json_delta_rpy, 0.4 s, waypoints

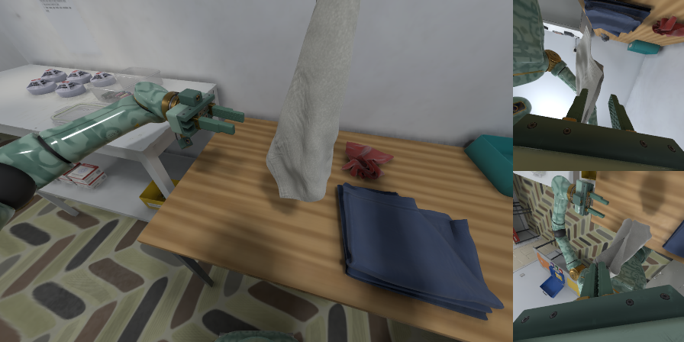R 462 -84 1304, -23 53 -81, 18 -80 -57, 3. L 517 48 1060, -35 -94 -4, 94 -35 0, 38. Base. Head 0 47. Camera 200 0 1252, 68 0 -73, 0 -100 0

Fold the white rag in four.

{"right": {"position": {"x": -0.4, "y": -0.8, "z": -7.9}, "rotation": {"roll": 0.0, "pitch": 0.0, "yaw": 4.4}, "grip": 0.05}, "left": {"position": {"x": 1.4, "y": -9.7, "z": -7.9}, "rotation": {"roll": 0.5, "pitch": 0.1, "yaw": -3.7}, "grip": 0.32}}
